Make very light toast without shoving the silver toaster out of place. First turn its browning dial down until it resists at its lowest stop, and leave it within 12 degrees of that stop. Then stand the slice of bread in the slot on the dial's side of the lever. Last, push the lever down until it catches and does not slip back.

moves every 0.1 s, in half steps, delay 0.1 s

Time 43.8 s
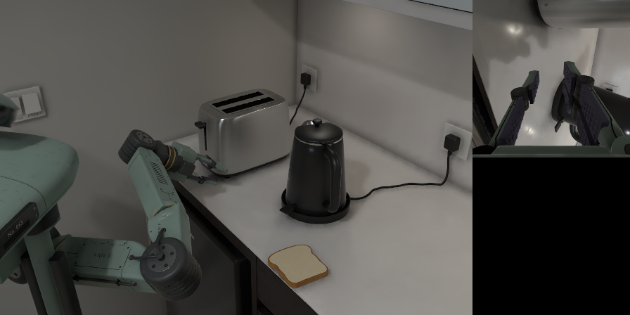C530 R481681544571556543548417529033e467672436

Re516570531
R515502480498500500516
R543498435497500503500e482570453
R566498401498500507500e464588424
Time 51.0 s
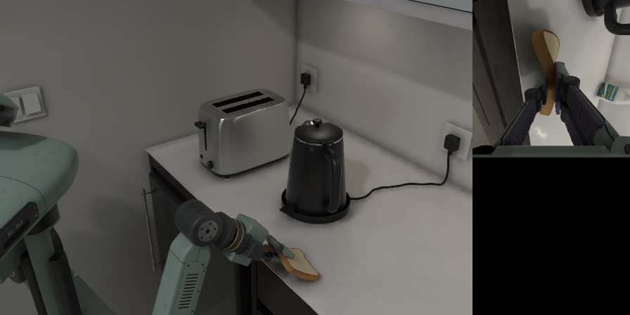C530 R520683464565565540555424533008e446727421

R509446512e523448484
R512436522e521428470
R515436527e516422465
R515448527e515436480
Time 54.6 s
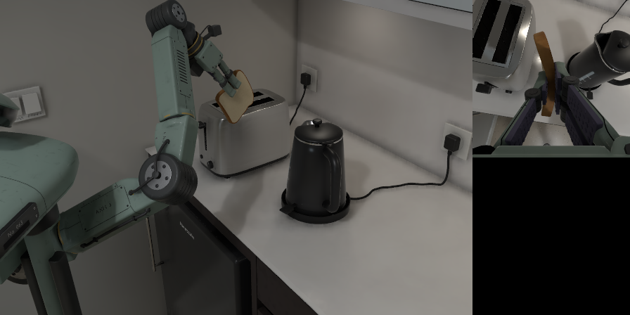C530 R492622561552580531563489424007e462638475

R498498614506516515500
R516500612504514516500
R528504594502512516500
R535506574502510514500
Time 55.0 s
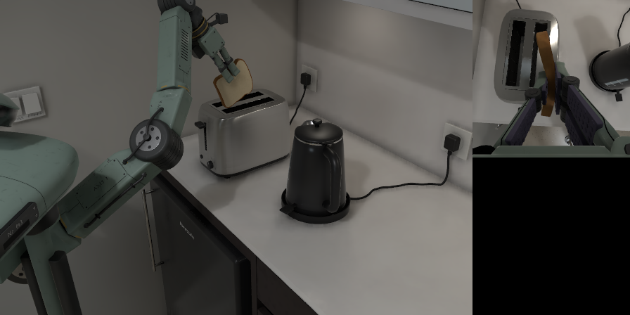C530 R494622581545585528557497418007e451632500

R536504551501508510500
R533502533499504504500
R520500515500502500500
hold
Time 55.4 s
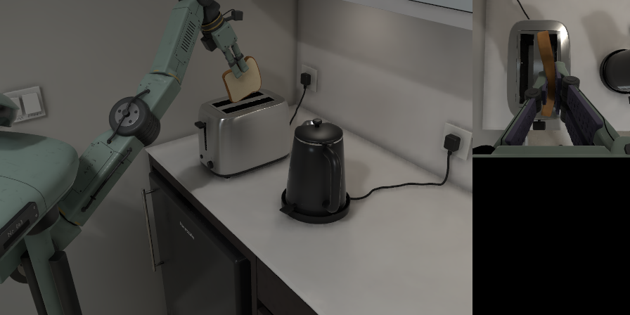C530 R500623589540588525553500415007e438628515

hold
R504500499
hold
hold
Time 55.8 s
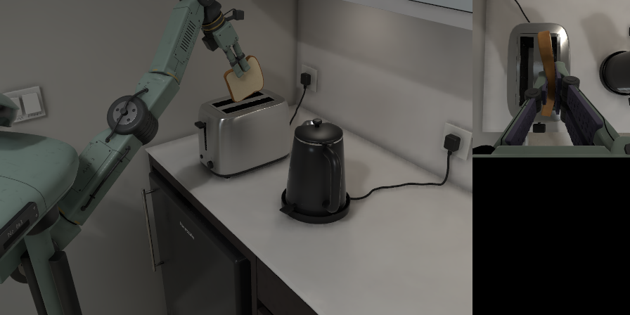C530 R500623589541587526553500415007e439628515

hold
hold
hold
R502504500
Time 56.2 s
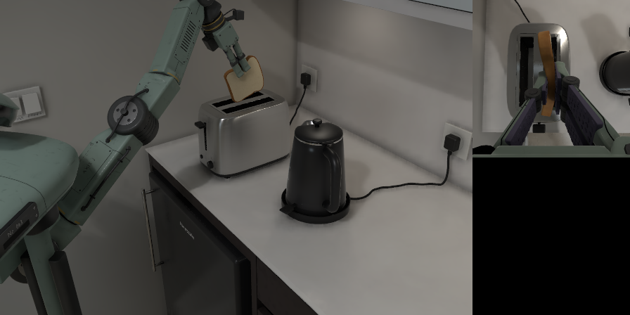C530 R500623589541587526553500415007e439628514

R502510500500500502500
R502522500499500504500e516518498
R502530500497500505500e520522497
R502538501497500505500e525524494
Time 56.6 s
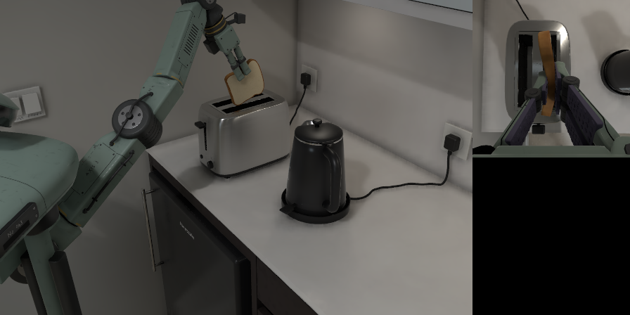C530 R501628589539589525553500415007e442631514

R504542501495500505500e527526491
R504550501496500507500e529530493
R502552501496500507500
R502550501496500507500
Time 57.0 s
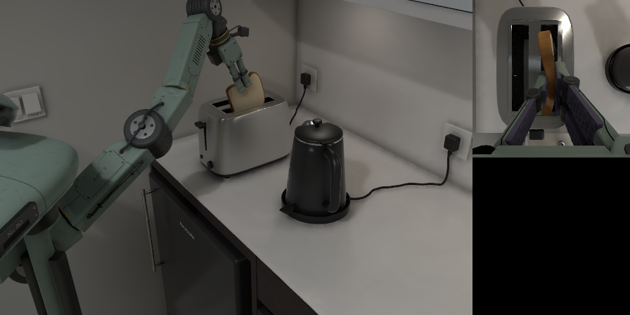C530 R502637589535591522553500415007e449637512

R500544502496500507500
R502534501497500505500
R502524500499500502535
R500510500
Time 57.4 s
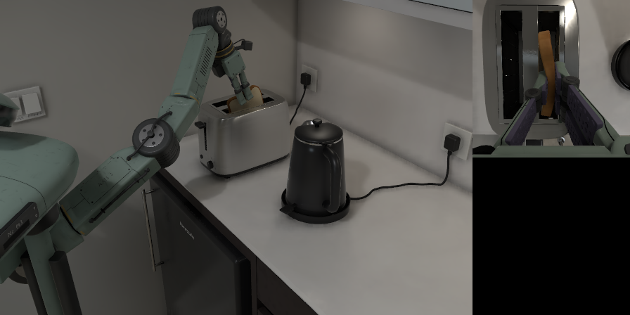C530 R502645589532592520553500415009e452642511

hold
hold
hold
hold
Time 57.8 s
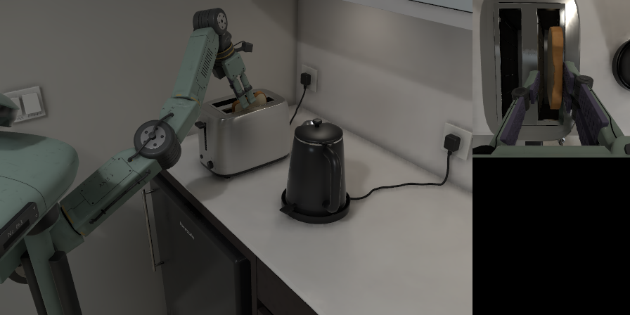C530 R502645589532593520553500415040e452642511

hold
hold
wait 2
R492494494503500497500
R481484488506500492500
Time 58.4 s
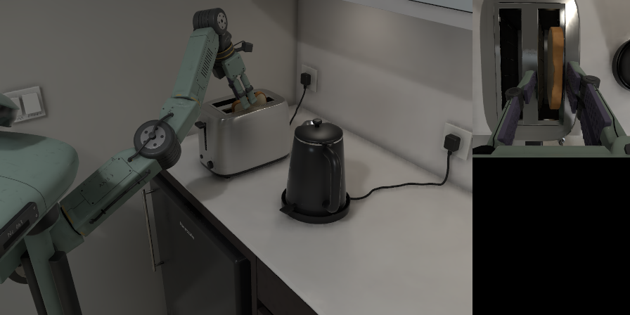C530 R501645589533592521553500415042e453642509

R466474480510500483500
R450466475514500474500
R439472478521500468500
R430484485524500463500
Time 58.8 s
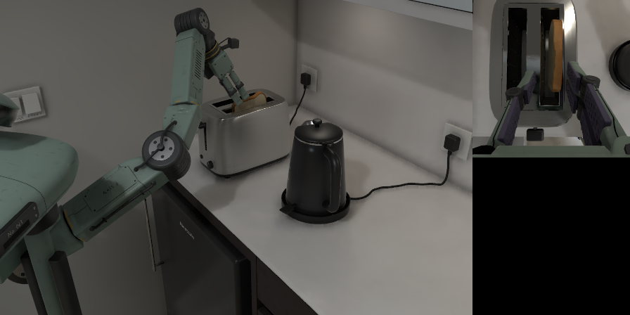C530 R493639585547584529553499415042e461646495

R424498493527500458500e528530448
R419506498528500456500e523532459
R421514499528500456500
R426520502528500456500
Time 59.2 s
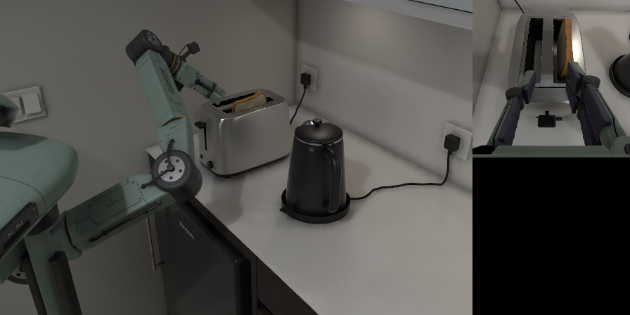C530 R474639583572553545553499415042e466651486

R445532502525500461500e507508478
R459546500522500465500e503492470
R482550501515500478500e502492475
R494554500509500485500
